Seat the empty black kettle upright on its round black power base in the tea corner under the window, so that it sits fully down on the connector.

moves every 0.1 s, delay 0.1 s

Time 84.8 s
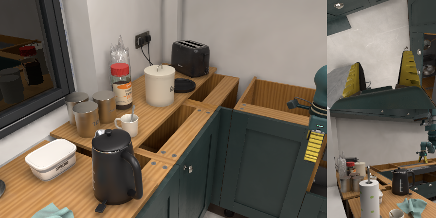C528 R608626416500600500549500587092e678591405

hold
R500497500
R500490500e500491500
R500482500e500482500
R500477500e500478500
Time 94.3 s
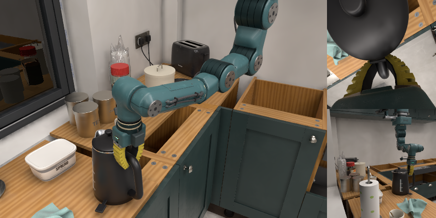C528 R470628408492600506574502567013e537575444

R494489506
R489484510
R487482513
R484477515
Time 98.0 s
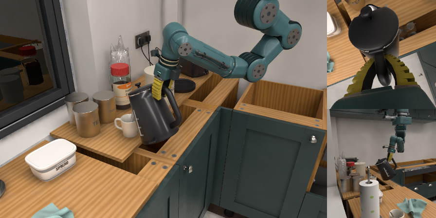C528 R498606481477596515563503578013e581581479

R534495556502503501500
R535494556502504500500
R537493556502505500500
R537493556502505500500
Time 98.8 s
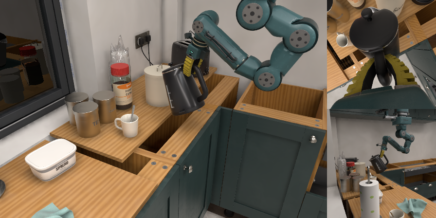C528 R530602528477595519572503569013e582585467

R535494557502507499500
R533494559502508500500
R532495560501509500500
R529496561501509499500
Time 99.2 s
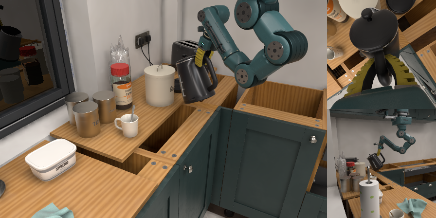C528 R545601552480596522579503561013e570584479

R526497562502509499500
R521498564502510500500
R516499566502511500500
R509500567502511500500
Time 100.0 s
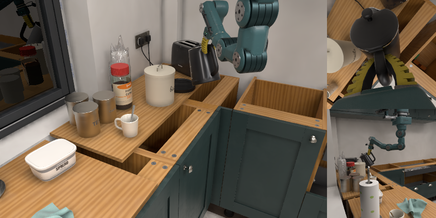C528 R554604609489596525594502533013e561571523

R459500552503510500500
R456500543502508500500
R458499534502507500500
R463497526502506501500
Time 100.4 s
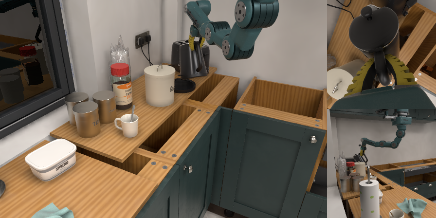C528 R540606626493596526597501523013e550559538

R469497520502504501500
R475496515502503501500
R481496510
R489496506501501500500
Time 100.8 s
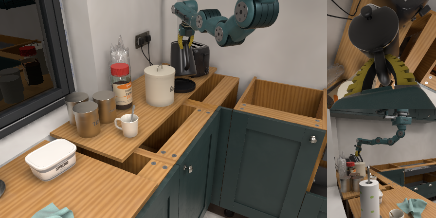C528 R528607633494596528599502517013e544551544

hold
hold
hold
hold
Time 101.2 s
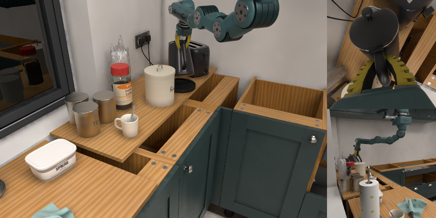C528 R527606634494596528599501516013e543550544

hold
R500496502
R500495503
hold
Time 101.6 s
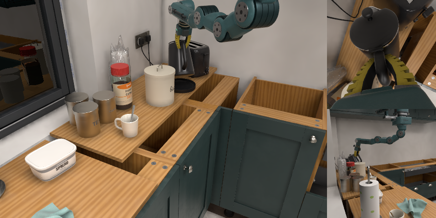C528 R527606634494596528599501516013e543549545

hold
Re499504501
hold
R498498501
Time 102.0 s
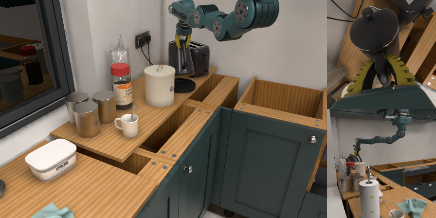C528 R527606635494596528599501516013e543550545

R496503501
R496508500
R498512496
R500513491
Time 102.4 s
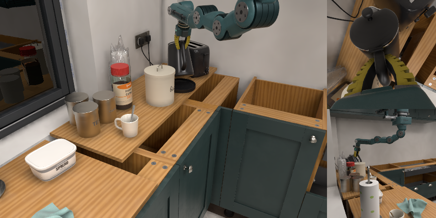C528 R526609635494596528599501516013e543551544

R502510485
R504506482
R504506479
R504507479
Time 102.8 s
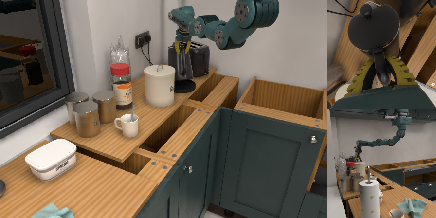C528 R527614628494596529599501516013e545563537

R504509480
R504511482
R504512482
R504512483
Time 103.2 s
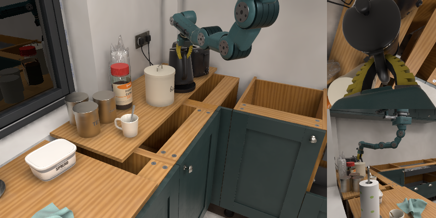C528 R528619619494596529599501516012e547571529

R503511485
R502510488
R501507491
R501505494
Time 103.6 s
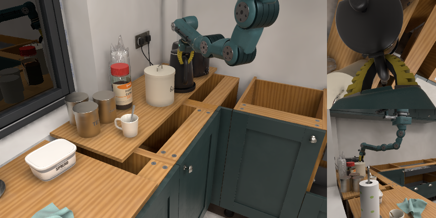C528 R529623613494596529599501516011e549576523

hold
hold
hold
R500500499
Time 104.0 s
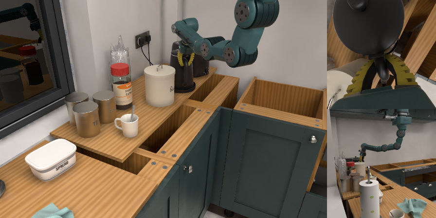C528 R529624612494596528599501516011e549577523

R501500498
R501500497
R501501497
R501503498
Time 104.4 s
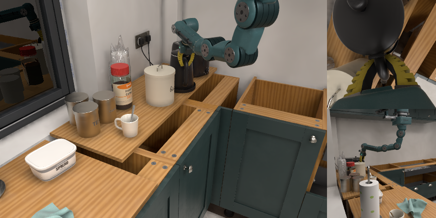C528 R529624611494596529599501516011e550577522

R501504499
hold
R500504499
hold
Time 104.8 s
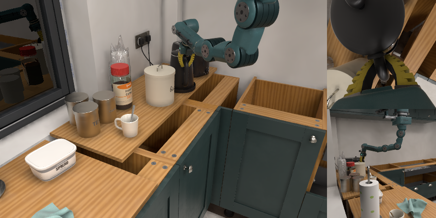C528 R530626611494596529599501516010e550578522

R500501500
hold
hold
R500500499500500500540
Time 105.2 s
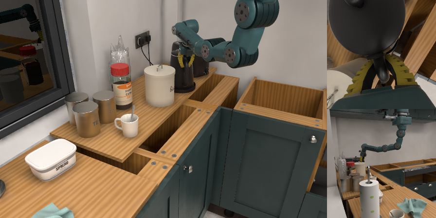C528 R530626611494596528599501516010e550578522

R500500499500500500540
R500500498500500500540
R500498499500500500540
R500492500500500500539
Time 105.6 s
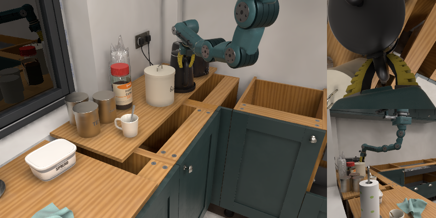C528 R530626610494596528599501516041e550578521

R500482501
R500469501
R500459500
R500454500
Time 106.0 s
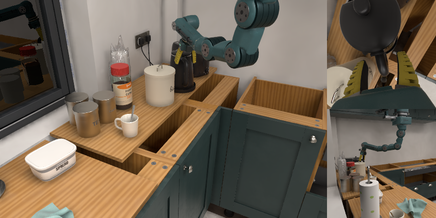C528 R530616610494596529599501516074e550574522

R500455500
R500464501
R500475502
R500489501
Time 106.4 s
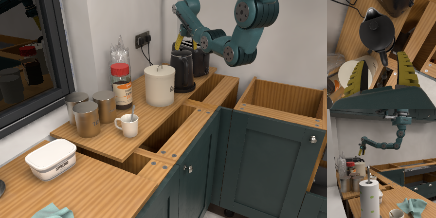C528 R530599610494596529599501516074e548568525

hold
hold
R500500500
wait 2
R500500499
R500501499
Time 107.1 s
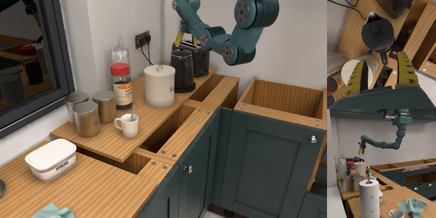C528 R530597611494596529599501516074e548568525

R500501499
hold
hold
hold
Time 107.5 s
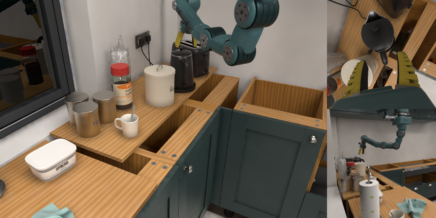C528 R530598610494596529599501516074e548568525

hold
hold
hold
hold
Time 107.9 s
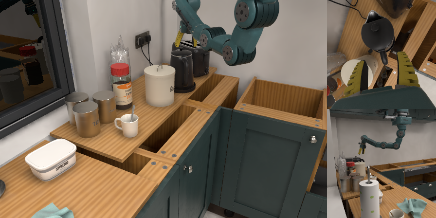C528 R530598610494596529599501516074e548568525

hold
hold
hold
hold
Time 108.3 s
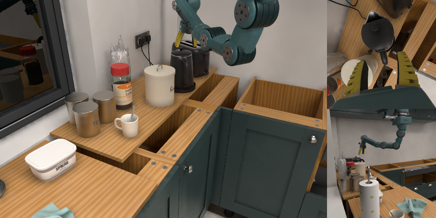C528 R530598610494596529599501516074e548568525

done
